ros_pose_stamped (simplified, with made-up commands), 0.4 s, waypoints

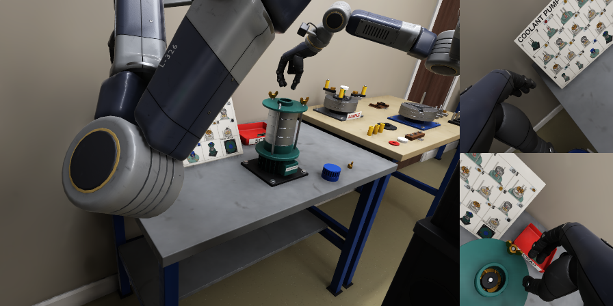R 564 -158 295, 0 0 -100, 97 26 0, 27, tips 15 26 125, 24 68 125, 7 68 125, -10 40 65, -21 39 59. L 383 331 335, 0 0 -100, -100 0 0, 96, tips 15 12 123, 21 -106 124, 4 -106 125, -13 -107 122, -28 -104 102. Base. Camera -222 424 491, 81 -40 -43, -41 -91 8
right_pose: {position: {x: 0.5642, y: -0.1579, z: 0.2947}, orientation: {x: -0.607, y: -0.794, z: 0.000, w: 0.002}}
right_gripper: {position: 0.0267}
right_thumb: {thumb_x: 0.0153, thumb_y: 0.0260, thumb_z: 0.1247}
right_index: {index_x: 0.0239, index_y: 0.0676, index_z: 0.1255}
right_middle: {middle_x: 0.0066, middle_y: 0.0678, middle_z: 0.1251}
right_ring: {ring_x: -0.0101, ring_y: 0.0398, ring_z: 0.0647}
right_little: {little_x: -0.0212, little_y: 0.0389, little_z: 0.0592}
left_pose: {position: {x: 0.3831, y: 0.3305, z: 0.3353}, orientation: {x: 0.706, y: -0.708, z: 0.002, w: 0.000}}
left_gripper: {position: 0.0960}
left_thumb: {thumb_x: 0.0150, thumb_y: 0.0120, thumb_z: 0.1231}
left_index: {index_x: 0.0211, index_y: -0.1057, index_z: 0.1242}
left_middle: {middle_x: 0.0040, middle_y: -0.1062, middle_z: 0.1253}
left_ring: {ring_x: -0.0126, ring_y: -0.1069, ring_z: 0.1215}
left_little: {little_x: -0.0282, little_y: -0.1044, little_z: 0.1022}
base: {forward: 0.0000, left: 0.0000, turn_left: 0.000}

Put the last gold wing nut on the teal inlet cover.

right_pose: {position: {x: 0.5066, y: -0.2972, z: 0.2844}, orientation: {x: -0.585, y: -0.811, z: -0.004, w: 0.004}}
right_gripper: {position: 0.0268}
right_thumb: {thumb_x: 0.0154, thumb_y: 0.0261, thumb_z: 0.1248}
right_index: {index_x: 0.0239, index_y: 0.0681, index_z: 0.1259}
right_middle: {middle_x: 0.0067, middle_y: 0.0677, middle_z: 0.1251}
right_ring: {ring_x: -0.0101, ring_y: 0.0399, ring_z: 0.0656}
right_little: {little_x: -0.0210, little_y: 0.0390, little_z: 0.0590}
left_pose: {position: {x: 0.3826, y: 0.3287, z: 0.3363}, orientation: {x: 0.706, y: -0.708, z: 0.002, w: 0.000}}
base: {forward: 0.0001, left: -0.0001, turn_left: 0.000}
